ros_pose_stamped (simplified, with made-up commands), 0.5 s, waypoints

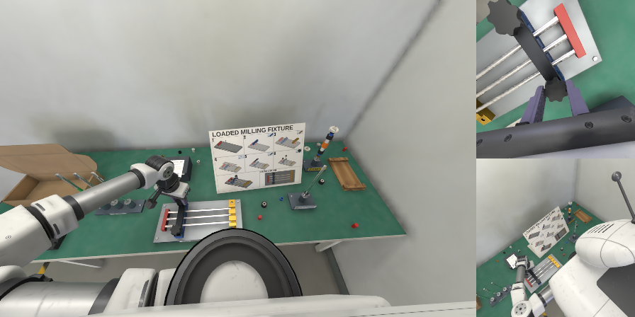R 544 218 89, 0 0 -100, 30 95 0, 34. Base. Head -3 50. Camera 246 -4 696, 64 -3 -77, -5 -100 0
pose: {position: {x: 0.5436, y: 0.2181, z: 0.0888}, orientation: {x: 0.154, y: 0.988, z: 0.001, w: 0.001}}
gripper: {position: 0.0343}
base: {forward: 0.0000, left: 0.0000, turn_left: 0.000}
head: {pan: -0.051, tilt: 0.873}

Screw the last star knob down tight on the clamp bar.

pose: {position: {x: 0.5436, y: 0.2171, z: 0.0872}, orientation: {x: 0.125, y: 0.992, z: 0.001, w: 0.000}}
gripper: {position: 0.0463}
base: {forward: -0.0001, left: 0.0000, turn_left: 0.000}
